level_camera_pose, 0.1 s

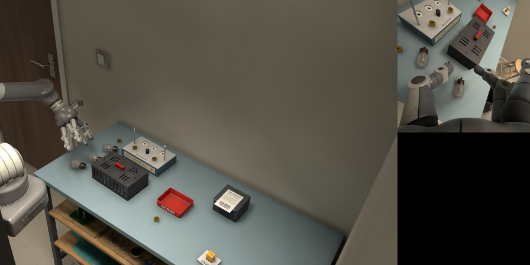R -403 1118 1449, 68 67 -30, -12 -30 -95, 46, tips 0 -36 175, 30 122 158, 0 34 178, -30 123 158. Base. Camera 1272, 5 58 81, 100 -9 0
R399780612568567470488470405046t500500500i500500500m500500500r500500500 B500500500

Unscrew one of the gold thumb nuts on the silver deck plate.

R411775617556579475505467406047i500501499r500501499
